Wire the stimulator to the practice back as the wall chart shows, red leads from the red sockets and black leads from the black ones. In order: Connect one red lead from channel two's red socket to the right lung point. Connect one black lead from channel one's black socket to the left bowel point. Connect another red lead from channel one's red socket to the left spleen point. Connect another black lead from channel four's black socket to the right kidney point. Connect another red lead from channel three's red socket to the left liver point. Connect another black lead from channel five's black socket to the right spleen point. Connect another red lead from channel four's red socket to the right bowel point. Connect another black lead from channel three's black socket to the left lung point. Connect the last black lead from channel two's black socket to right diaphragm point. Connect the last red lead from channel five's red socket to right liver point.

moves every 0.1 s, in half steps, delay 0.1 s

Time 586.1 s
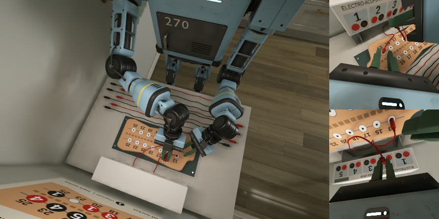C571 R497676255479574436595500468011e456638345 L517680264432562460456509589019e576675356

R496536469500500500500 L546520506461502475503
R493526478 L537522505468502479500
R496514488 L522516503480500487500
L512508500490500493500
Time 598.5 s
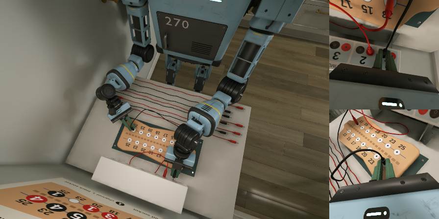C571 R454694294546561436419500442011e465675395 L504682240479575437595500469010e567661329

hold
R500508500 L495500492
R500516500 L494500484
R500522500503500502500 L493498481
R500522500507500504500 L493498481496500502500
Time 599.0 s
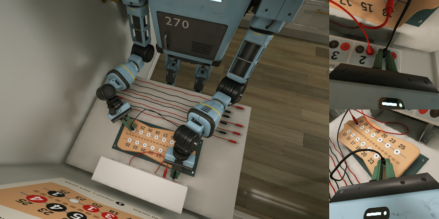C571 R454695294546560435419500442011e465675396 L504682239480575437595500469010e566660328

R500524500 L493498481
R500524500509500504500 L493498481
R499524502 L494498484
R499520502504500501500 L495498485
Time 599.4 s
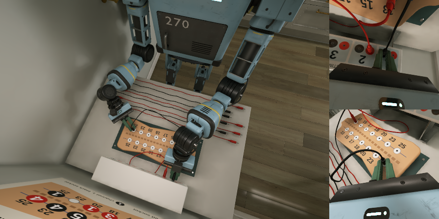C571 R454696294545562436419500442011e465675395 L503682238479574436595500469010e566659327

R499522502503500499500 L494498484
hold
L493496481500500500500
R499524502
